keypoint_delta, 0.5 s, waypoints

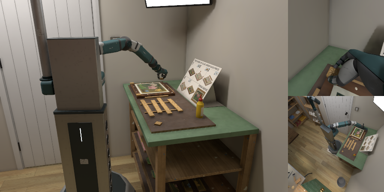R 152 487 1933, -12 82 56, 98 0 20, 18, tips 15 23 124, 16 67 125, 7 45 63. Base. Camera 562, 0 32 95, 100 1 0

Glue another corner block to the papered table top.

R499515505514499504484499498t501508499i500493499m500500499
